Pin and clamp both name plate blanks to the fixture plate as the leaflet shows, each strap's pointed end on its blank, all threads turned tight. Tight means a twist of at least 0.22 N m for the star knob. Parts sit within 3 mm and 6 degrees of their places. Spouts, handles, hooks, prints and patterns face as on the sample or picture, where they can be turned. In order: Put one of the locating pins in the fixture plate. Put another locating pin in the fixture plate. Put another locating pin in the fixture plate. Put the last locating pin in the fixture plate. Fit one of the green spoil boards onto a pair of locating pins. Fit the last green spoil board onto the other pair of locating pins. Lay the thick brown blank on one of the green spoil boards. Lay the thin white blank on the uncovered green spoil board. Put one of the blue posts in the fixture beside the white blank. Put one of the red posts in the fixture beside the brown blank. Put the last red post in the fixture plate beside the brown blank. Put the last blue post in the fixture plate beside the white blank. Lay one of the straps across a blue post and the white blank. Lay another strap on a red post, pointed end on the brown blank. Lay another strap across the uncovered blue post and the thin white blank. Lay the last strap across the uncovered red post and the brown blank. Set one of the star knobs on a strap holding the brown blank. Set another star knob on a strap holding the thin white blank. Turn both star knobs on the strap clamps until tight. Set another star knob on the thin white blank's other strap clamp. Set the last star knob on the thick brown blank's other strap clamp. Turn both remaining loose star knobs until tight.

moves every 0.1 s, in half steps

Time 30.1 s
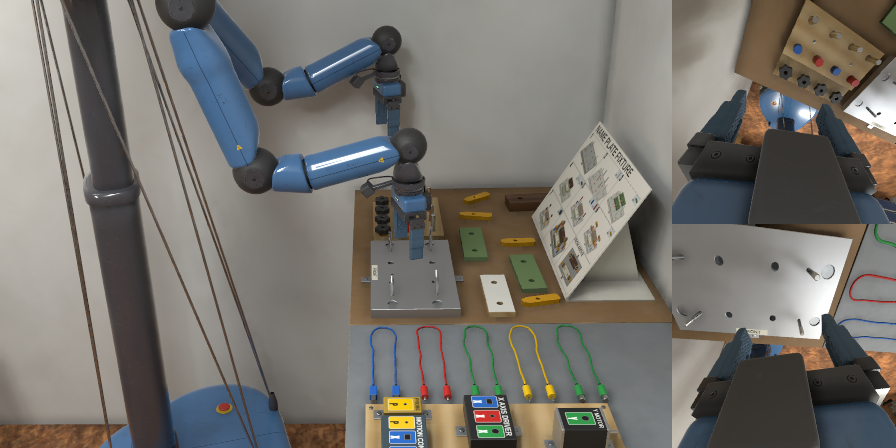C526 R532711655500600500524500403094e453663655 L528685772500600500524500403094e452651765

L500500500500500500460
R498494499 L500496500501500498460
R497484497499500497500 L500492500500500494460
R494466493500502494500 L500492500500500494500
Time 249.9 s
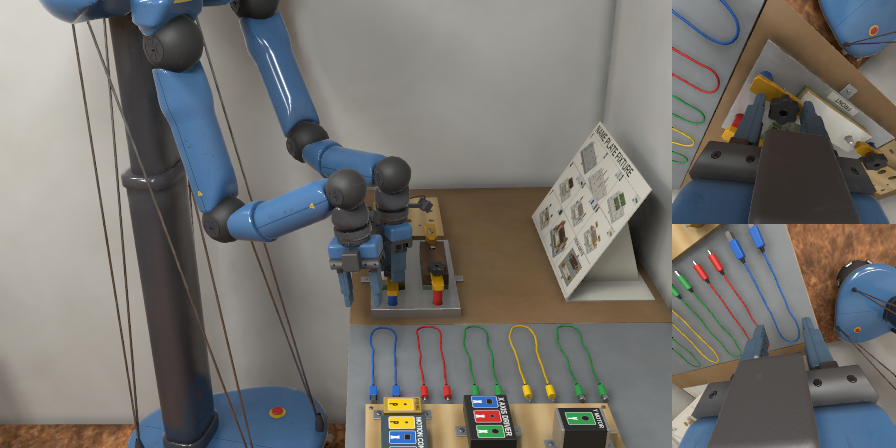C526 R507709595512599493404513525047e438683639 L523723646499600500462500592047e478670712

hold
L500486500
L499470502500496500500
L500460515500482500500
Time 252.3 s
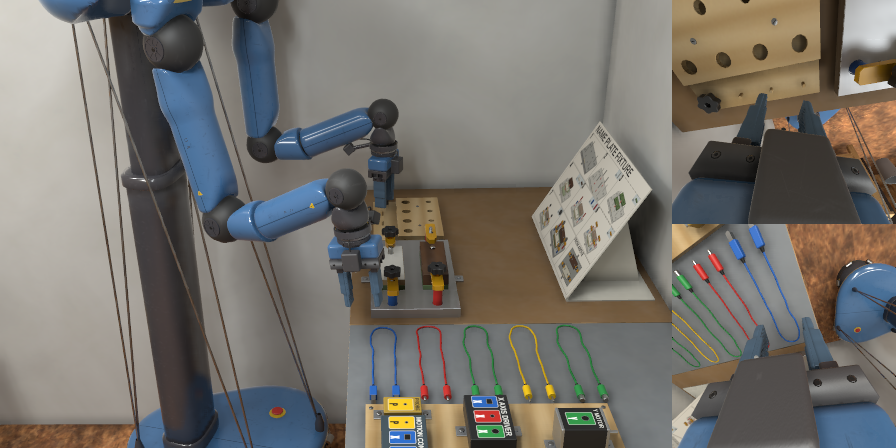C526 R507709595512599493404513525047e438683639 L524721737500600499466500406043e449686754

L500518589502434501500
L500518589502434501500
L501520587502434501500
L501520582500438500500
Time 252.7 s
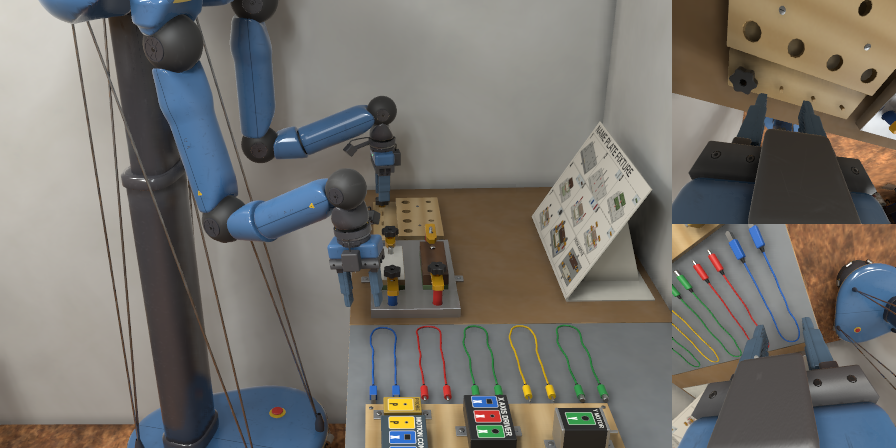C526 R507709595512599493404513525047e438683639 L524726756500600500516500401043e446685754

L502516574501446498500
L501510555503462499500
L501506535502478501500
L502504516502490501500
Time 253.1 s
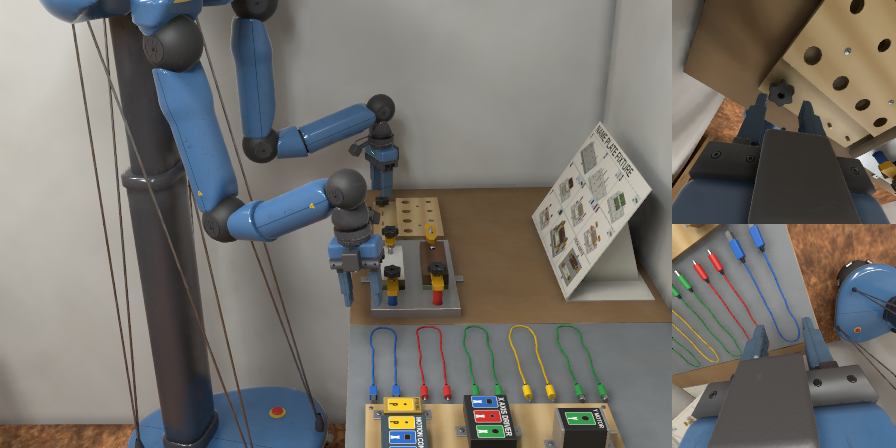C526 R507709595512599493404513525047e438683639 L524728769500600500545500411043e447685753

hold
L500500500
hold
L500500500500500500504
hold
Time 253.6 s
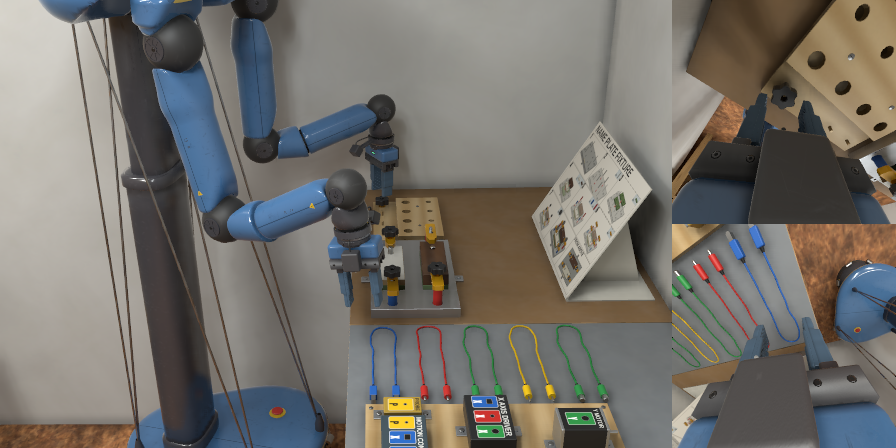C526 R507709595512599493404513525047e438683639 L524729770500600500546500411043e447685754

hold
hold
hold
L500508500
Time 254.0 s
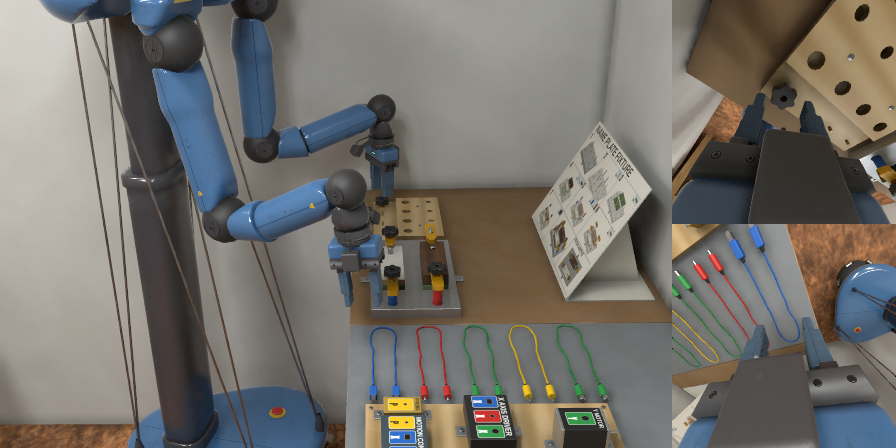C526 R507709595512599493404513525047e438683639 L524729770500600500546500411047e447685754

L499518502
L499528502
L500532500
L500528500
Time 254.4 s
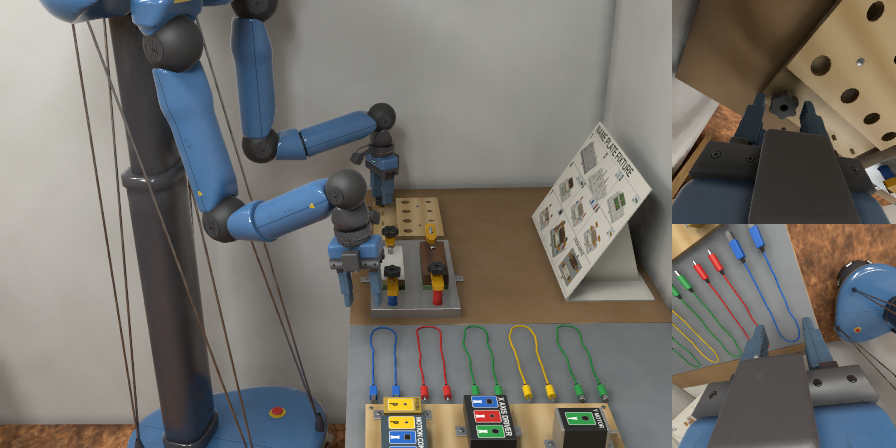C526 R507709595512599493404513525047e438683639 L524735770500600500546500411047e446685753

L500518500
L500508500
L500502500
hold
L500500500498500499475
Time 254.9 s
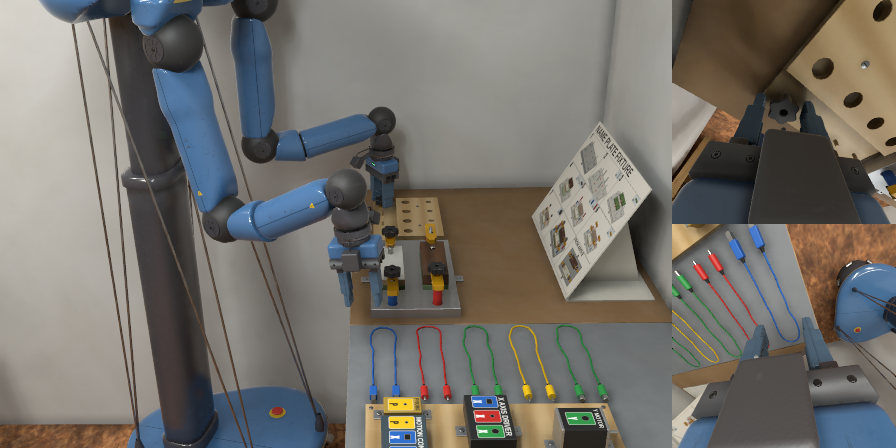C526 R507709595512599493404513525047e438683639 L524737770500600500546500411047e446685753

hold
hold
hold
hold
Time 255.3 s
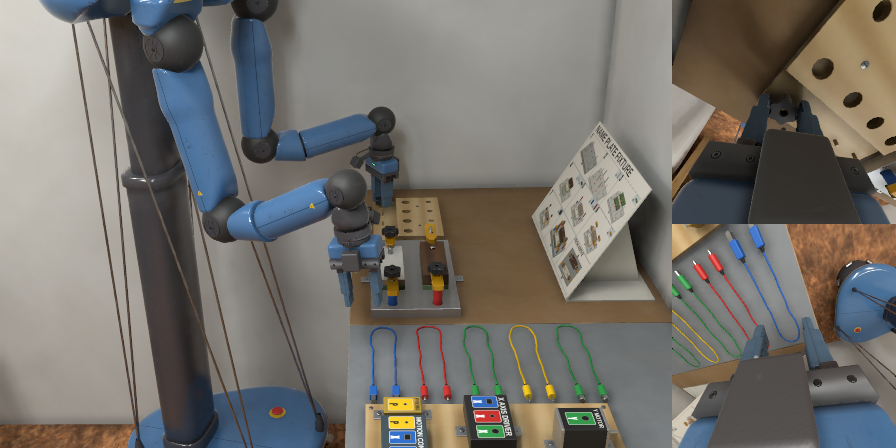C526 R507709595512599493404513525047e438683639 L524737770500600499546499411035e446685753

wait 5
L498500499
hold
hold
hold
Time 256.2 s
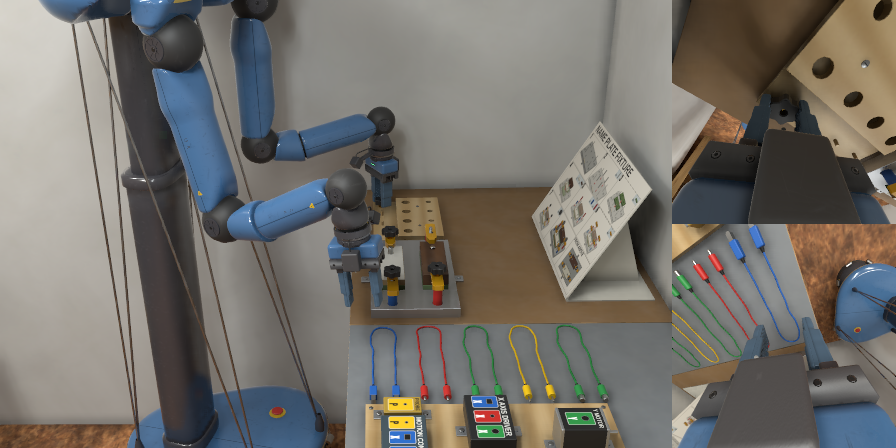C526 R507709595512599493404513525047e438683639 L524737770500600500546499411034e446685753

R501500507499488502500 L500488500
R505500515497472503500 L501474498500498500500
R506500522496456505500 L505466487501490498500
R506500526496442505500 L510466471500482500500
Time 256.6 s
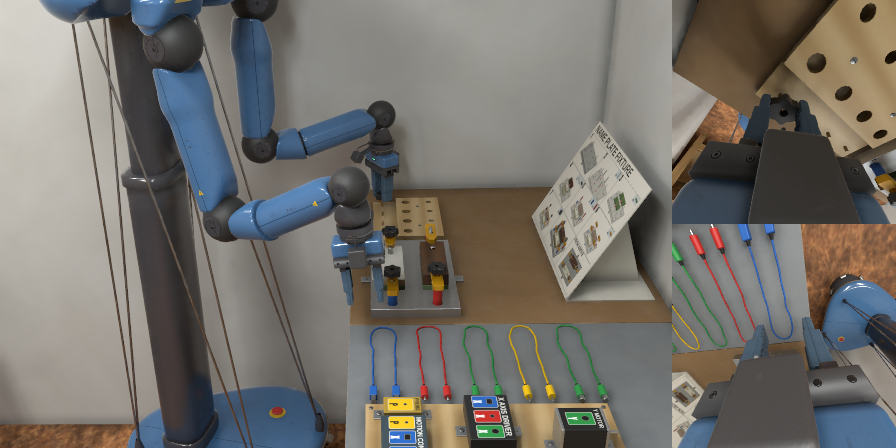C526 R508710599511599493401511500047e438683639 L524732768501600500551500414034e446685753

R508500527493434506500 L515468452500474500500
R508502527493432506500 L521472437500468500500
R510502528495432507500 L524476430500466500500
R508502527495432507500 L524480430500466500500
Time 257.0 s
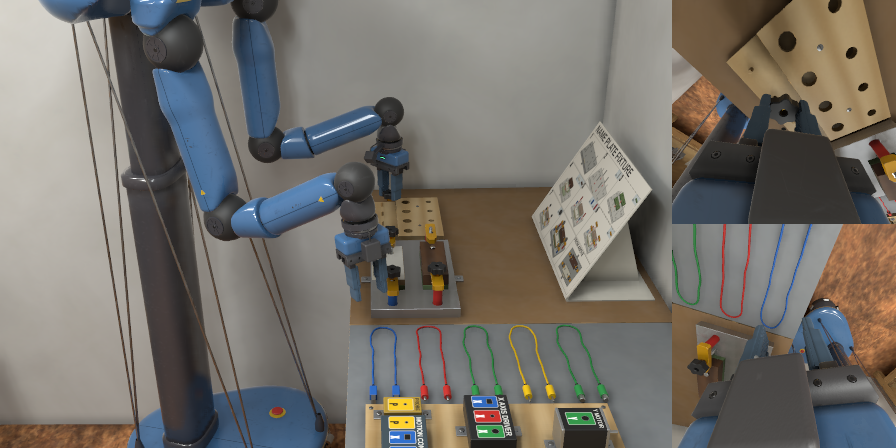C526 R510710605510599494413505450047e438683641 L529726754501600501570500428034e450686754

R508500527495432507500 L523482427497466501500
R508500527496434505500 L525482428498466499500
R510500528496434505500 L523482427498466499500
R510502528494432504500 L523482427498464499500
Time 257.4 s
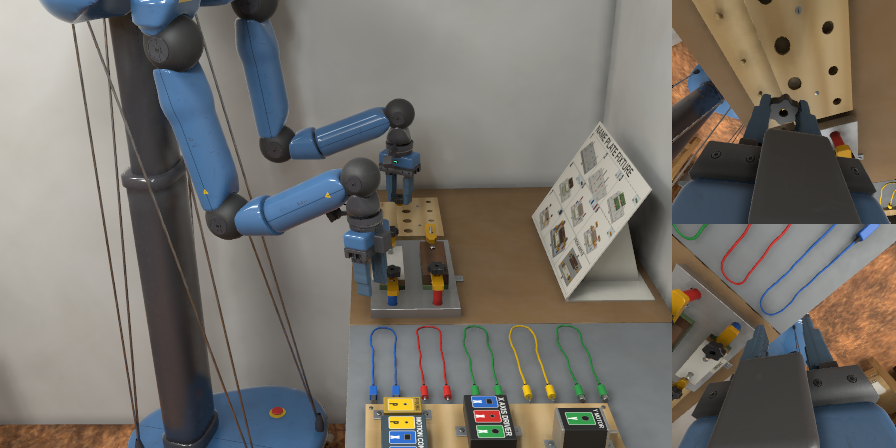C526 R512710611508600495449500414047e439683642 L534722738501600500586500449034e458685752

R510500528494432504500 L525482428500464500500
R508500527495432502500 L526482426500466500500
R508500527497432503500 L524482426498466499500
R508502529496432505500 L523482427498464499500
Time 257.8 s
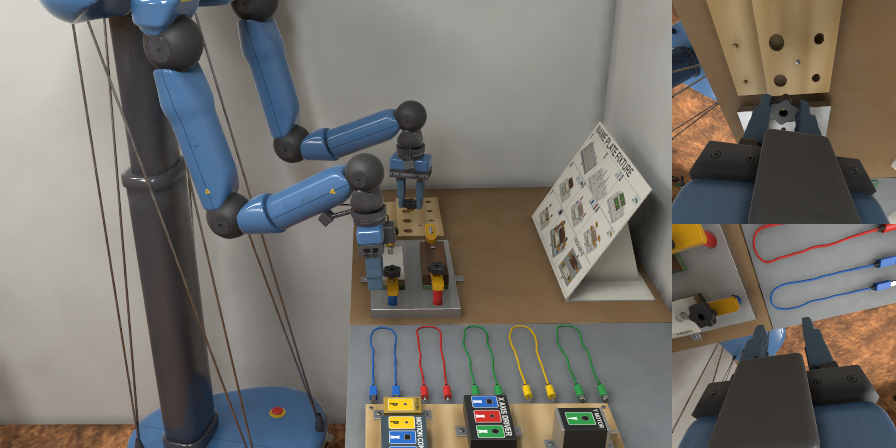C526 R514710617508600495499495400047e439683643 L540718722501600501596499474034e467684748

R510502528494434504500 L524482430498466499500
R510500528495434502500 L524482432498466499500
R510500528497432503500 L524482430498466499500
R508500529497432503500 L523484429500466500500
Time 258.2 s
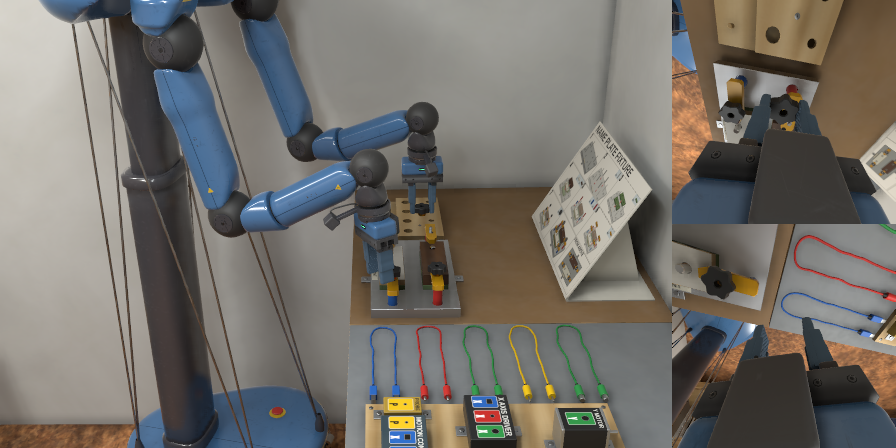C526 R516711624508600496548492413047e440683645 L546714706501600500600499499034e476681741

R508500527495432502500 L521490433500470500500
R510502528495432502500 L519496443500474500500
R510502528497432503500 L512504466498482499500
R509500530497432503500 L505510487498490499500
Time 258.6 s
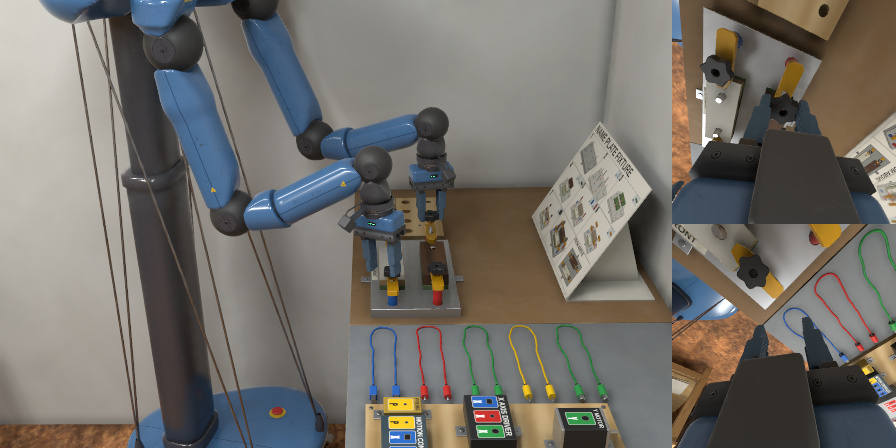C526 R518711630508600497585491448047e441683646 L549714696501600501599499516034e482677735

R508500529495432502500 L501508498
R508500529495434502500
R508500527497434503500
R510502528497432503500
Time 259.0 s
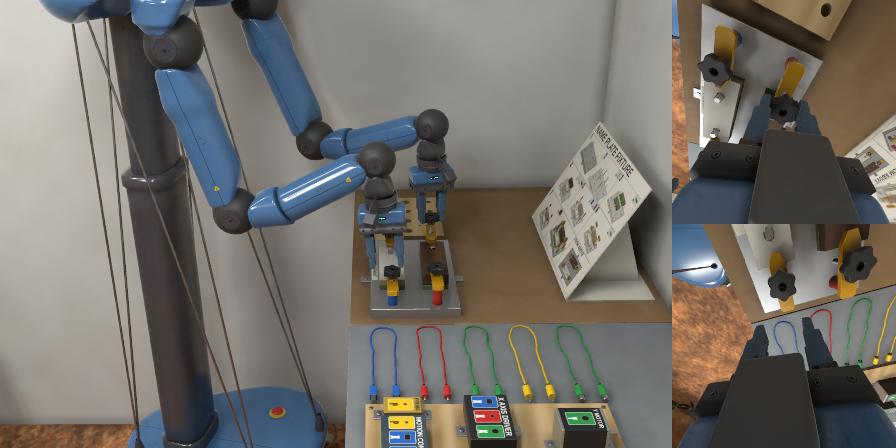C526 R520711636508600497600492497047e442683647 L549715696501600500599499517034e482677735

R510504528497432503500
R508504527497432503500
R508504527498432504500
R508504529498432504500
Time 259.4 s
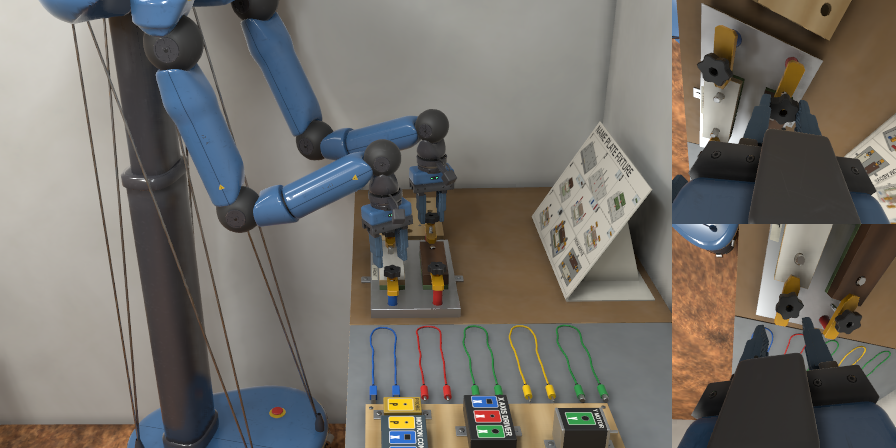C526 R522712642506600499588495547047e444682648 L549715696501600500599499517034e482677735

R506506526498434504500
R506512522500436506500
R504518512500454506500
R498520504500474506500
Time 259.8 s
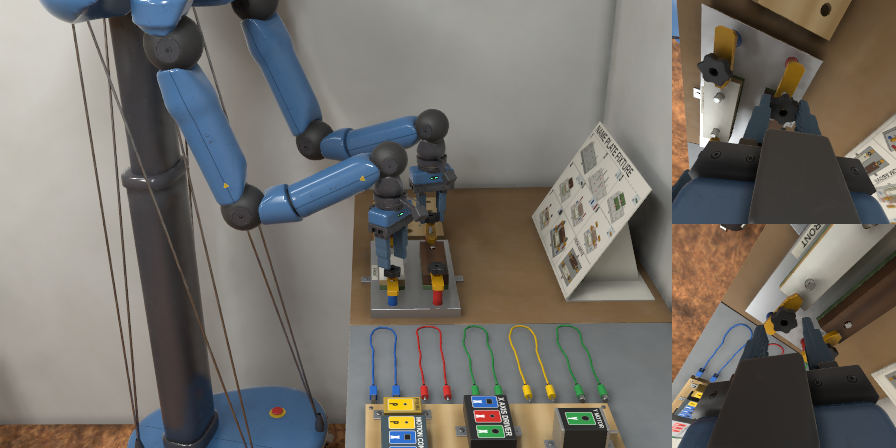C526 R523716646502600499563499578047e446681649 L549715696501600500599499517034e482677735

R497512501500488504500
hold
R500500500
hold
hold
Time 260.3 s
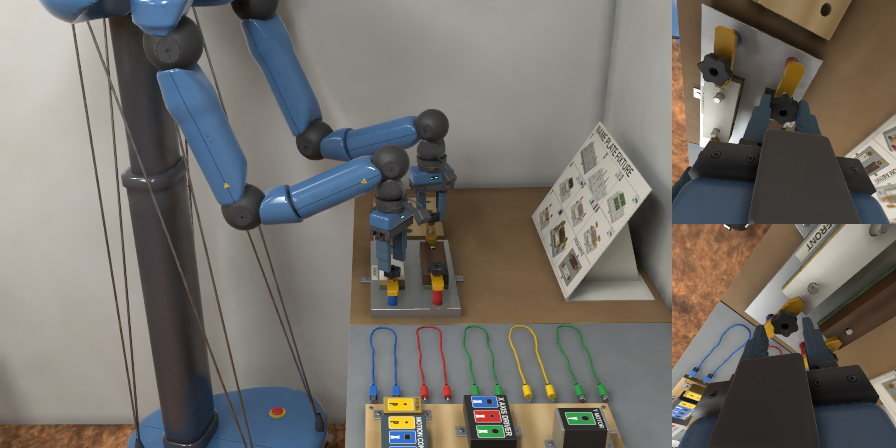C526 R523717646500600500560500580047e446681649 L549715696501600500599499517034e482677735

R500504500500502500500 L500502500
R500508500502502501500 L500506500
R499510502 L499508502
R500508500 L499506502
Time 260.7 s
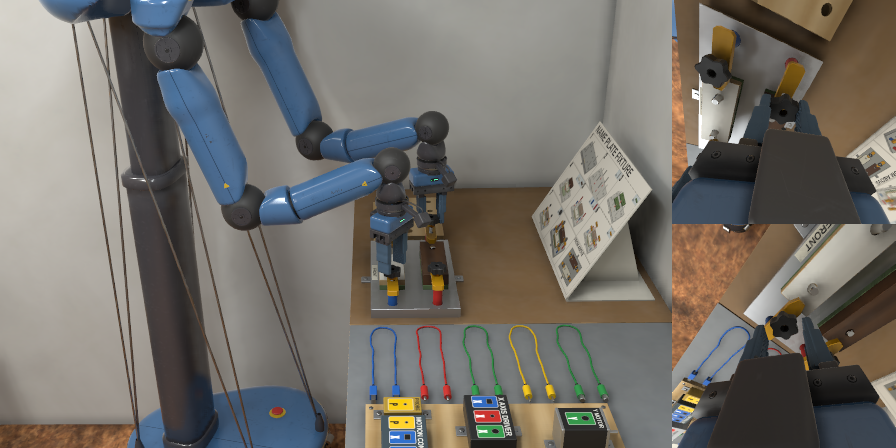C526 R523719646500600501561500579047e446681649 L549717696501600500599499517034e482677735

R498508499 L500506500
R498510499 L500508500
R500510500 L498508499
R500510500 L498508499
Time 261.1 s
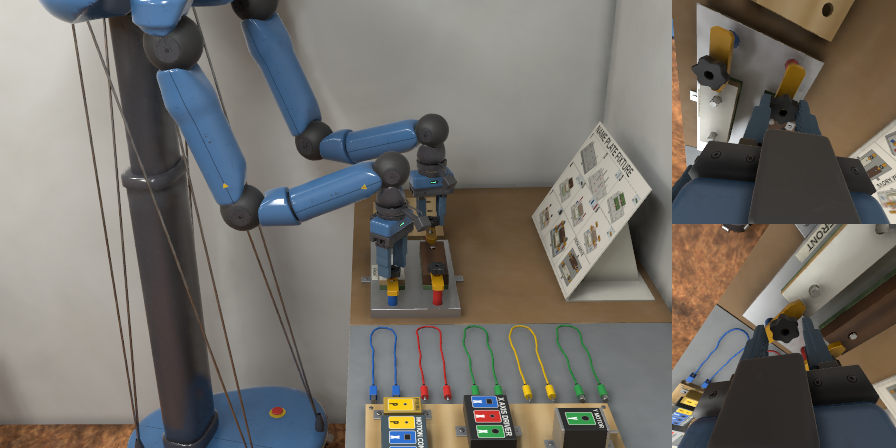C526 R523721646500600501561500579047e446682649 L549718696501600500599499517034e481677735

R499510502 L500508500
R500510500 L500508500
R500510500 L500506500
R498508499 L501506498498500499500
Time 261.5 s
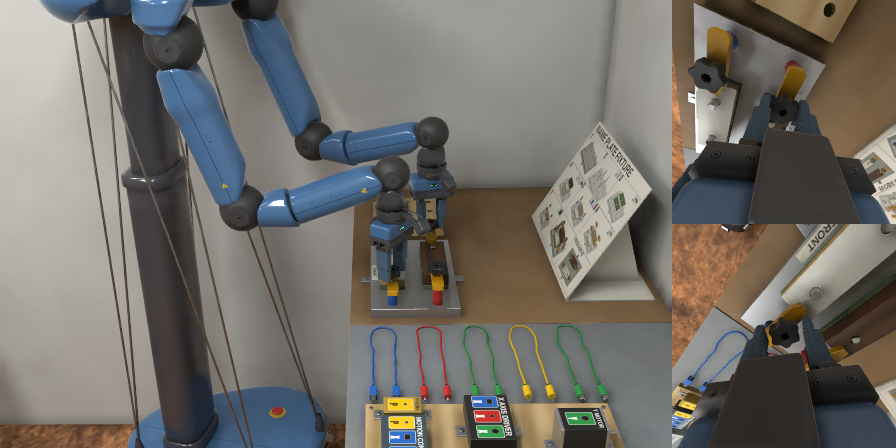C526 R523723646500600500561500579047e445682649 L549720696500600500599500517035e481678735

R498504499 L501504498
hold
hold
R502500501500502500477
hold
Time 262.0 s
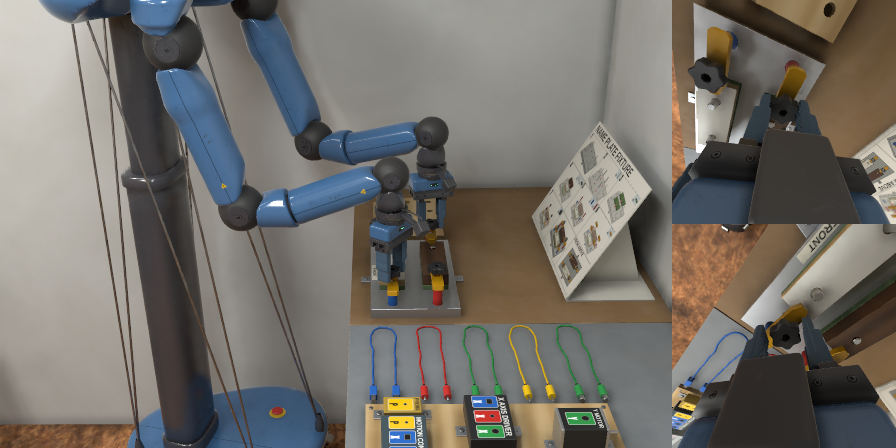C526 R523723646500600500561500579047e445682649 L549720696501600500599499517034e481678735

R500502500
R501502498
hold
hold
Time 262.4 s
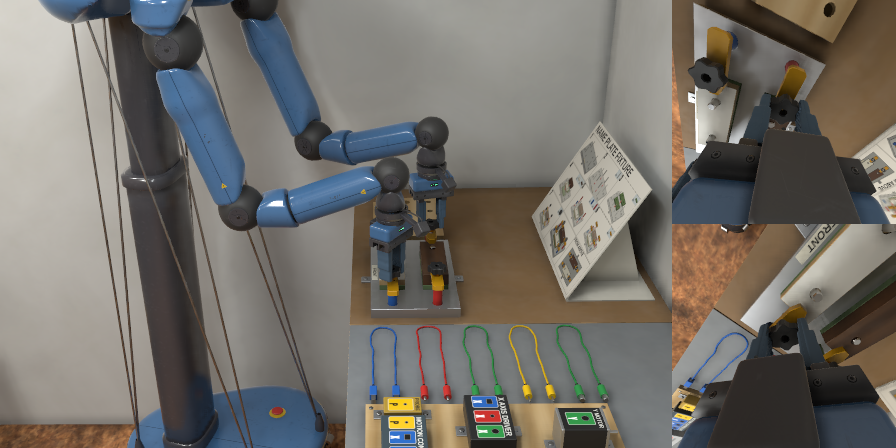C526 R523724646500600501561499579035e445682649 L549720696501600500599499517034e481678735

hold
hold
R501500498499544502500 L501504498500542500500
R501500498499588502500 L501504498500584500500
R501500498500604500500 L501504498500600500500
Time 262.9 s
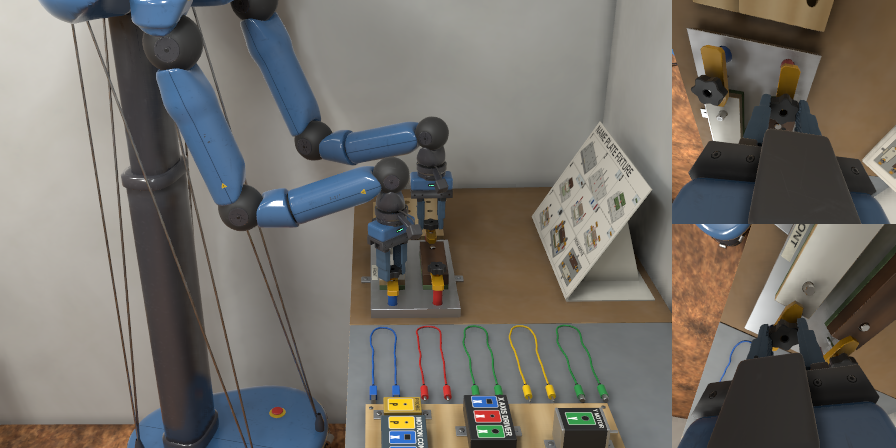C526 R523724646500600501583499556035e445682649 L549720696501600500599499487034e481678735

R499500497499606502500 L501504498500602500500
R499500497499606502500 L499504497500602500500
R499500497500606500500 L499504497500602500500
R499498497499606502500 L498504499500602500500
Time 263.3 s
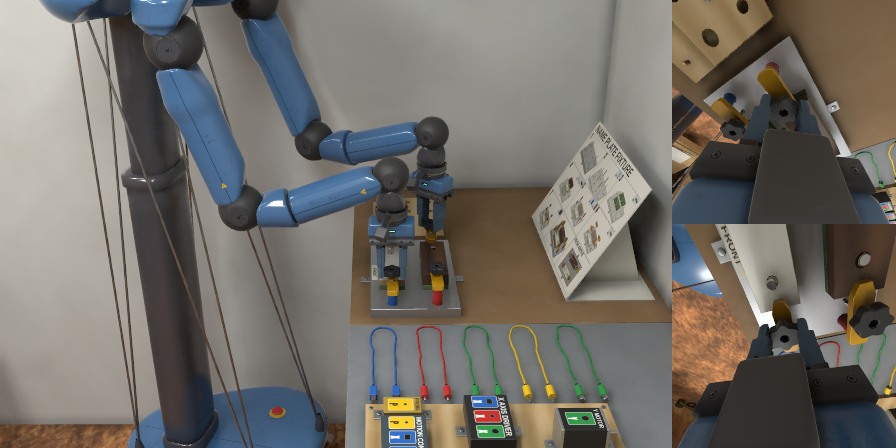C526 R523724647501600500598499480035e445682649 L549720696500600500563500422034e481678735

R499498497499608502500 L498504499501602498500
R497498497500608500500 L498504499501602498500
R497498497500606500500 L498504499501602498500
R496498498502606501500 L498504499501602498500
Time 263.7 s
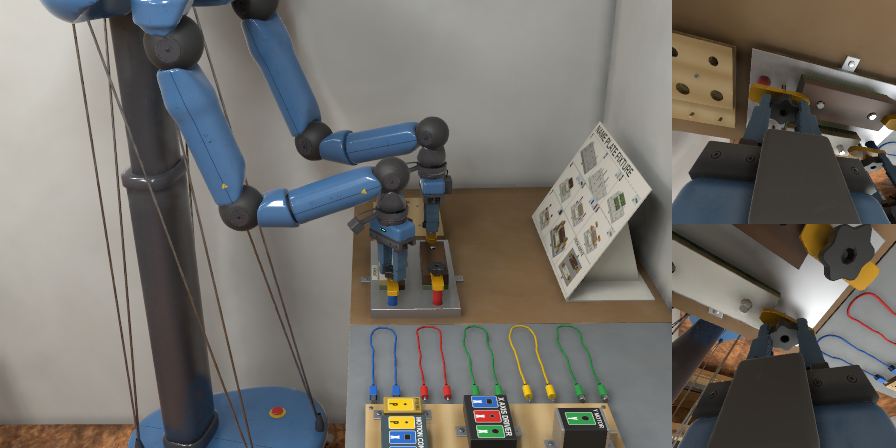C526 R523724646501600500554499416035e445682649 L549720696500600499492500400034e481678735

R496498498502606501500 L498504499501602498500
R496498498502606501500 L498504499501602498500
R496498498502608501500 L500504500501602498500
R496498498502608501500 L500502500501602498500
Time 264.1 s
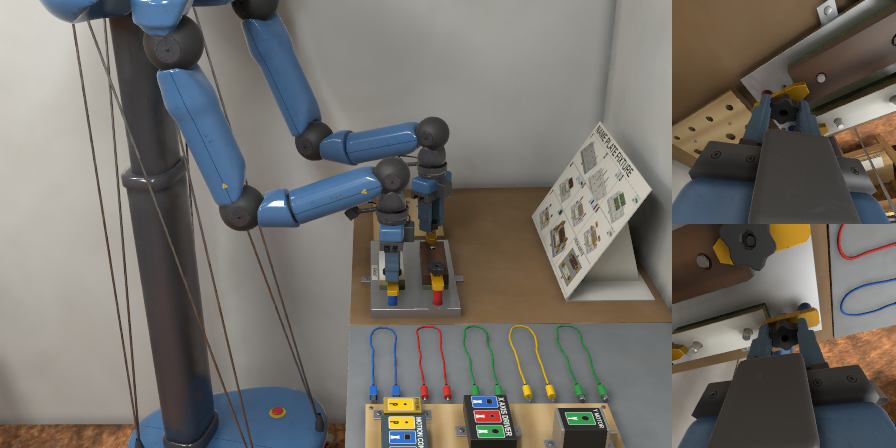C526 R523724646500600500477500403035e445682649 L549720696500600499425500434034e481678735

R496498500500606500500 L500502500501600498500
R496498500500606500500 L500502500501600498500
R496498500502606501500 L500502500499602497500
R497498501500606500500 L500502500499602497500
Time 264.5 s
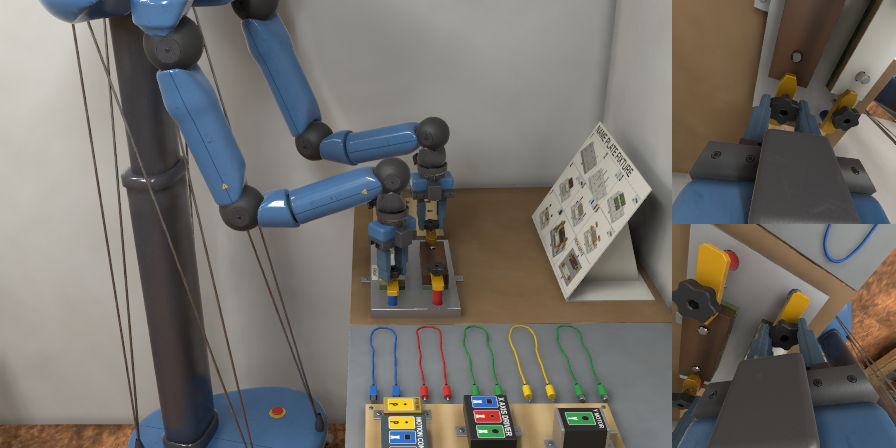C526 R523724646500600499414500448035e445682649 L549720696500600500400500503034e481678735

R497498501500606500500 L500502500499602497500
R497498501500606500500 L500502500499602497500
R497498501500606500500 L500502500499602497500
R499498502500606500500 L500502500499602497500
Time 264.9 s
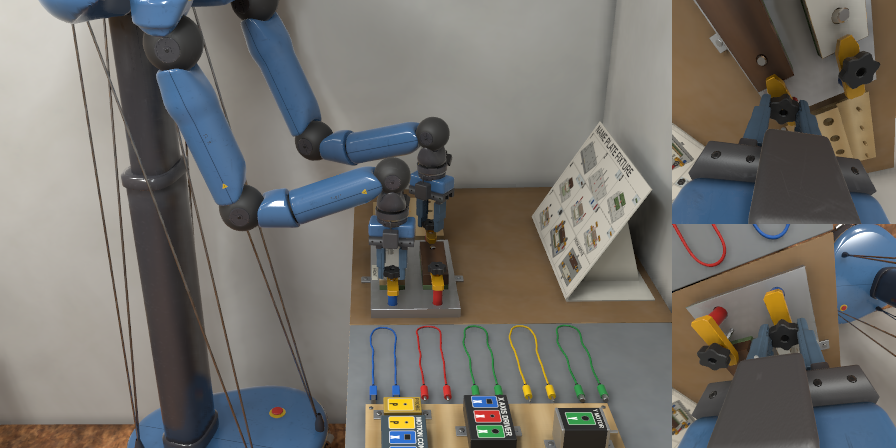C526 R523724646500600500403500525035e445682649 L549720696500600500429500571034e481678735

R499498502500606500500 L500502500499602497500
R499498502501606498500 L501502498499602497500
R499498502500602500500 L501502498499598497500
R500498500500584500500 L501502498498580499500
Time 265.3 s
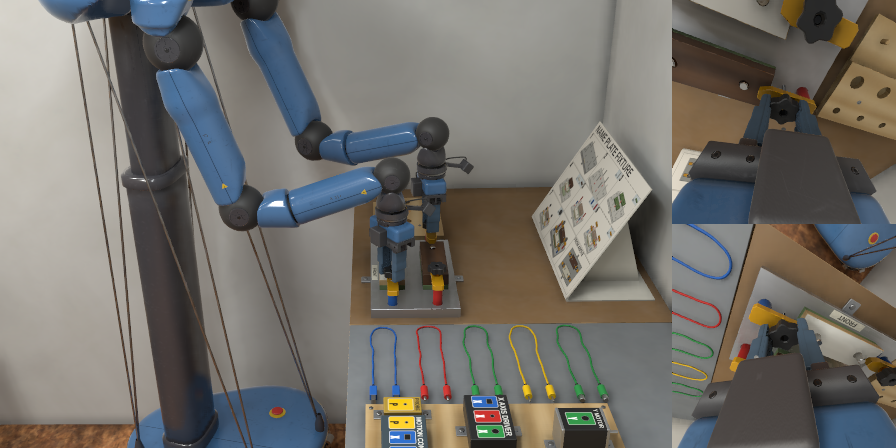C526 R523724646499600500450500586035e445682649 L549720696500600500497500600034e481678735

R500498500500560500510 L501502498498558499510
R502498501500526500500
R502498501500492500500 L501502498498494499500
R500498500500448500500 L501502498498448499500
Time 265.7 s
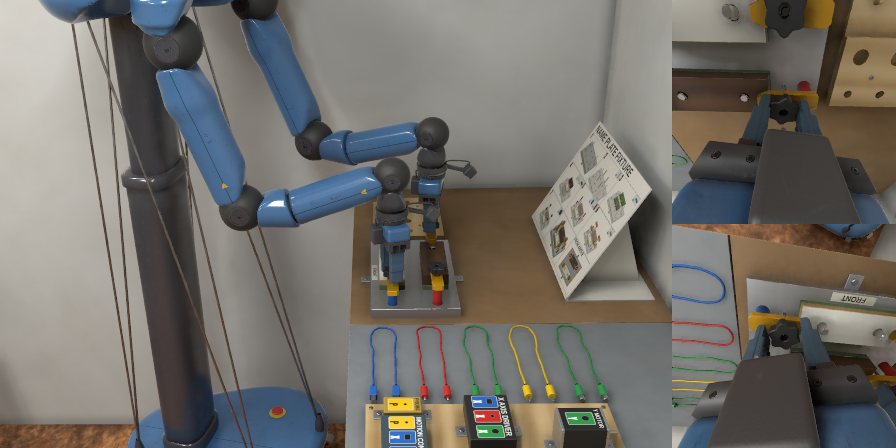C526 R523724646500600500470500595045e445682649 L549720696500600500518500598043e481677735

R498500499500410500500 L500502500498410499500
R500500500500392500500 L500500500498394499500
R500498500500390500500 L500498500500390500500
R500498500500390500500 L500498500500388500500
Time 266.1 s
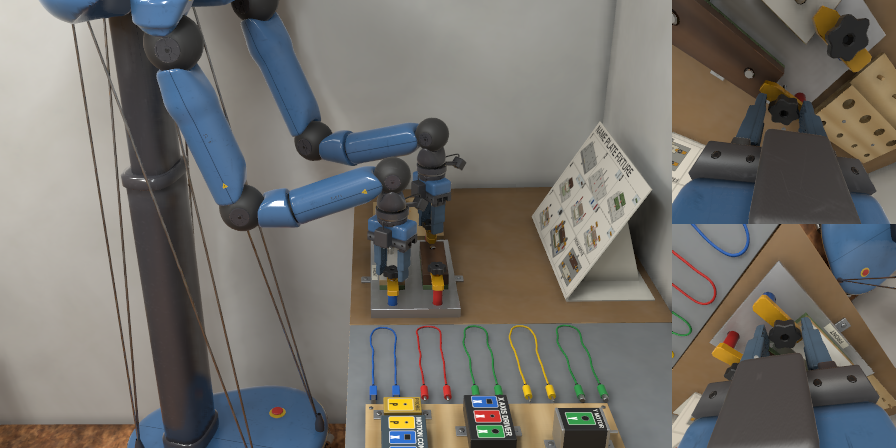C526 R523723646499600500413500550045e445682649 L549720696500600500447501585044e481678735

R500500500500390500500 L500500500500390500500
R500500500500390500500 L500500500500390500500
R497500501500388500500 L500498500499390502500
R497500501500388500500 L498498499497390501500
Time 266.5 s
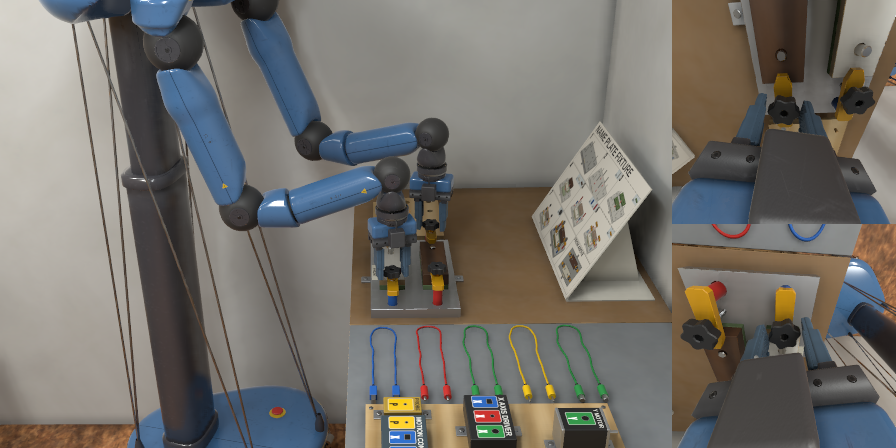C526 R523723646500600499405500469045e445682649 L549720696500600500402500517044e481678735

R500500500500390500500 L497500501500390500500
R500500500500390500500 L499500502500390500500
R500500500500390500500 L500500500500390500500
R500500500500390500500 L500500500500388500500
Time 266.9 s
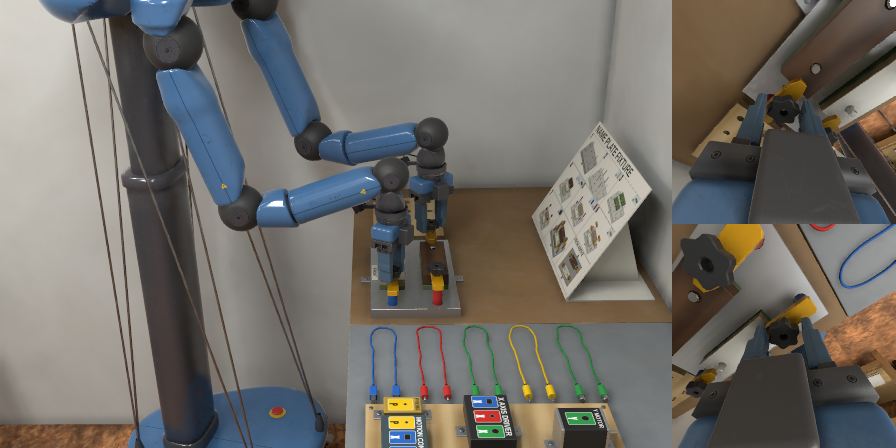C526 R523724646500600500459500409045e445682649 L549720696501600500421500439044e481678736

R500498500500390500500 L500500500500388500500
R500498500500390500500 L500498500497390501500
R500500500500390500500 L500498500497390501500
R500500500500390500500 L500500500500390500500
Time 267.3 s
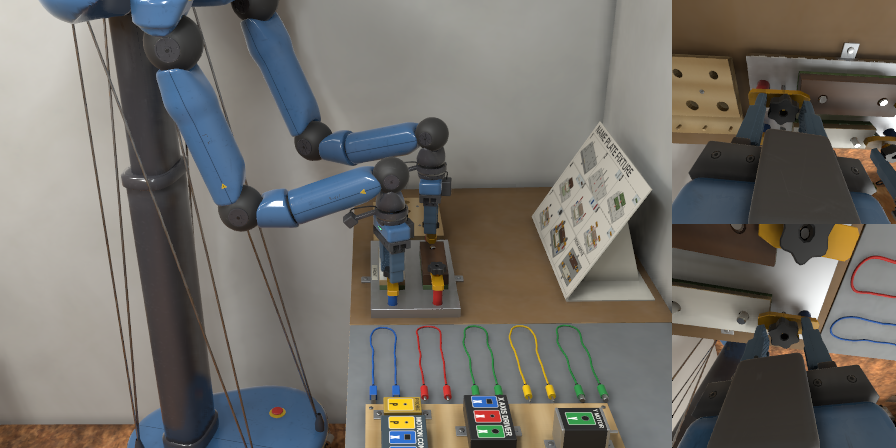C526 R523724646501600500540500408045e445682649 L549720696501600499493499400044e481678736

R500500500500390500500 L500500500500390500500
R500500500500390500500 L500500500500390500500
R500498500500388500500 L500500500500390500500
R500498500500388500500 L498498499498390499500
